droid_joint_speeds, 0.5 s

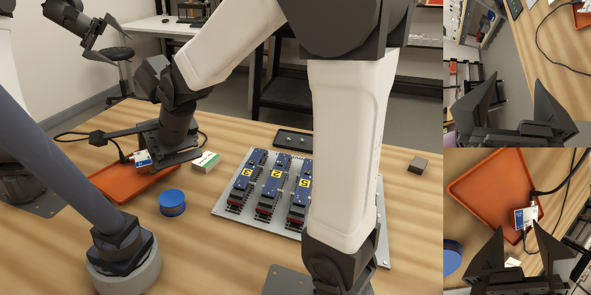R joints 67 10 121 16 97 101, 207 104 43, 32 44 -84, 48 68 55, 60. L joints -25 15 86 76 35 20, 403 295 211, 37 -73 -58, -50 37 -79, 75. Camera -186 -238 393, 77 33 -54, 39 -92 -1

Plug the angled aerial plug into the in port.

[0.06, -0.50, 0.03, 0.49, 0.04, 0.05, 0.00, 0.00, 0.00, 0.00, 0.00, 0.00, 0.00, 0.00]
